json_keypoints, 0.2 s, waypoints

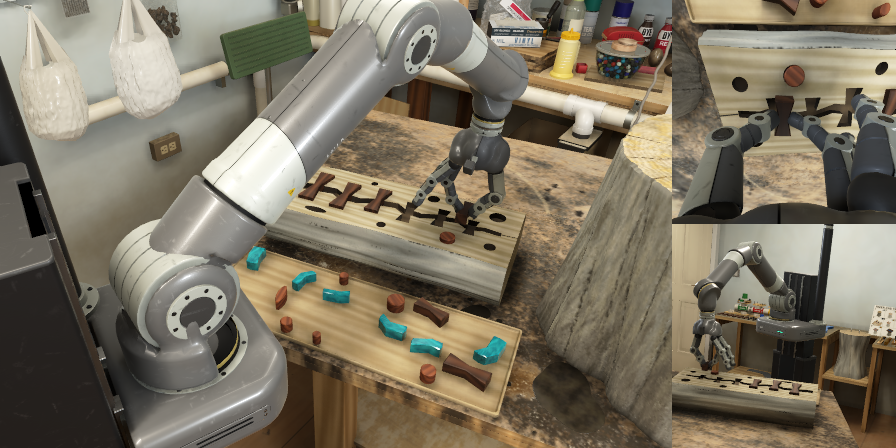R 703 173 173, -4 5 -100, -49 87 7, 8, tips 0 -17 176, 30 96 176, 0 14 178, -30 97 176. Base. Camera -34 -510 794, 43 70 -57, 85 -52 0
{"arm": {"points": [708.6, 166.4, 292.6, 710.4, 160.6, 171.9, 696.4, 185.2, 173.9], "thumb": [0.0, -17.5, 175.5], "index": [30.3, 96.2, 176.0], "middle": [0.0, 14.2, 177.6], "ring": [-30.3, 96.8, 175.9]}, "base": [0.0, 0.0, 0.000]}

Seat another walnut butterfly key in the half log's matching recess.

{"arm": {"points": [727.5, 164.2, 282.6, 728.3, 161.9, 162.2, 717.6, 178.7, 163.5], "thumb": [0.0, -9.7, 172.0], "index": [30.3, 95.8, 176.2], "middle": [0.0, 0.6, 172.1], "ring": [-30.3, 97.3, 175.6]}, "base": [-0.3, 0.0, 0.001]}
